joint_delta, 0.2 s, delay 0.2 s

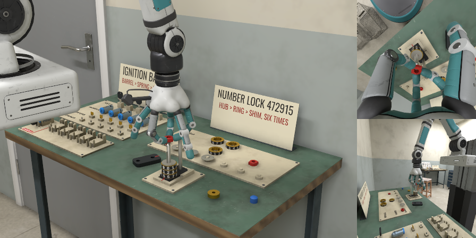R joints -2 36 127 0 17 -8, 455 17 106, 0 0 -100, 99 17 0, 18, tips 0 -17 132, 93 -30 143, 11 14 132, -10 14 133, -97 -31 142. Torso joints 869. Base. Camera -225 -894 593, 58 74 -35, 78 -62 -1

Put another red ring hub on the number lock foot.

R500540486497474503485t500503498i500500500m498497498r502497498l500500500 B500500500
